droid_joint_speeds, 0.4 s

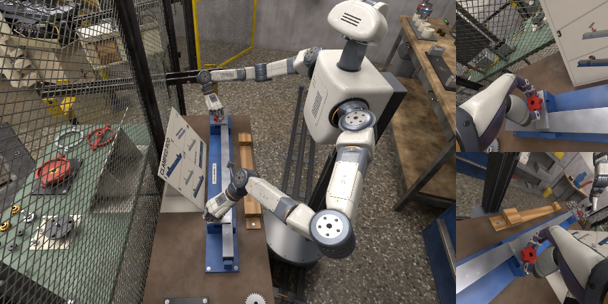R joints 44 42 -39 73 91 -103 -100, 511 -297 112, 0 0 -100, -50 86 0, 32, tips 16 22 124, 24 69 125, 7 69 125, -10 43 56, -22 42 51. L joints 63 64 -89 117 29 -69 88, 510 301 112, 1 0 -100, -94 -34 -1, 32, tips 15 -22 124, 24 -69 126, 7 -70 125, -10 -43 56, -22 -42 51. Torso joints 835. Base. Camera 485 804 985, -2 -69 -72, -100 2 1

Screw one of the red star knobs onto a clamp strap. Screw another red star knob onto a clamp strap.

[-0.02, 0.02, 0.01, 0.02, 0.01, 0.00, 0.00, 0.82, 0.000, 0.000, 0.000, 0.000, 0.000, 0.000, 0.000, 0.000, 0.000, 0.000, 0.000, 0.000, 0.000, 0.000, 0.000, 0.00, 0.00, 0.00, 0.01, 0.00, 0.00, 0.00, 0.82, 0.000, 0.000, 0.000, 0.000, 0.000, 0.000, 0.000, 0.000, 0.000, 0.000, 0.000, 0.000, 0.000, 0.000, 0.000, 0.000, 0.000, 0.000, 0.000]
